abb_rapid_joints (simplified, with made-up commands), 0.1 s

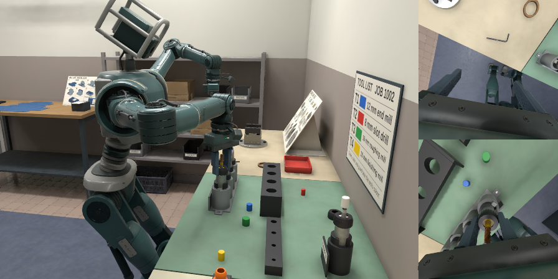R joints 98 67 -94 128 -86 91 110, 350 -255 133, 0 0 -100, -75 -66 1, 40. L joints -27 127 41 126 122 -78 54, 341 239 231, 0 0 -100, 0 -100 0, 110. Torso joints 396. Base. Camera 286 -1251 512, 2 96 -27, 100 -3 0
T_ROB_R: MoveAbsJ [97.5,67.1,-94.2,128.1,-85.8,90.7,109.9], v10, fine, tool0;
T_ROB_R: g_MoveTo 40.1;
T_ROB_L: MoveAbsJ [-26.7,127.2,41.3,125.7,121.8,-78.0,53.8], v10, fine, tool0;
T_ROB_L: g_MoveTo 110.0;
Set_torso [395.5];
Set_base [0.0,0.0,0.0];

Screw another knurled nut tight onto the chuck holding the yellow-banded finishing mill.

T_ROB_R: MoveAbsJ [97.5,66.9,-94.1,127.8,-85.9,90.7,111.3], v20, fine, tool0;
T_ROB_R: g_MoveTo 1.5;
T_ROB_L: MoveAbsJ [-26.7,127.2,41.3,125.6,121.8,-78.0,53.8], v10, fine, tool0;
Set_base [-0.2,-0.1,0.0];
